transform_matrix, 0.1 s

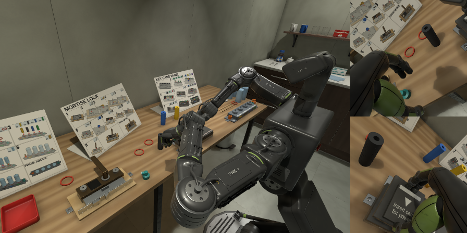R 470 88 95, 0 -1 -100, 100 -1 0, 63, tips 16 8 125, 24 87 125, 7 87 125, -10 43 56, -22 42 51. L 379 296 164, 0 -1 -100, -100 1 0, 60, tips 15 -9 124, 23 -85 125, 6 -84 125, -10 -40 66, -21 -40 59. Base. Camera -62 779 703, 59 -64 -50, -71 -70 7
right matrix: 0.011 1.000 -0.001 0.470 1.000 -0.011 -0.005 0.088 -0.005 -0.001 -1.000 0.095; gripper: 0.063; thumb: 0.016 0.008 0.125; index: 0.024 0.087 0.125; middle: 0.007 0.087 0.125; ring: -0.010 0.043 0.056; little: -0.022 0.042 0.051
left matrix: -0.012 -1.000 -0.003 0.379 -1.000 0.012 -0.007 0.296 0.007 0.003 -1.000 0.164; gripper: 0.060; thumb: 0.015 -0.009 0.124; index: 0.023 -0.085 0.125; middle: 0.006 -0.084 0.125; ring: -0.010 -0.040 0.066; little: -0.021 -0.040 0.059
base: 0.000 0.000 0.000

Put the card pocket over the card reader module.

right matrix: 0.011 1.000 -0.003 0.470 1.000 -0.011 -0.004 0.088 -0.004 -0.003 -1.000 0.084; gripper: 0.048; thumb: 0.017 0.031 0.122; index: 0.023 0.076 0.125; middle: 0.006 0.075 0.124; little: -0.021 0.041 0.052
left matrix: -0.012 -1.000 -0.003 0.379 -1.000 0.012 -0.005 0.296 0.005 0.002 -1.000 0.164; index: 0.023 -0.084 0.125
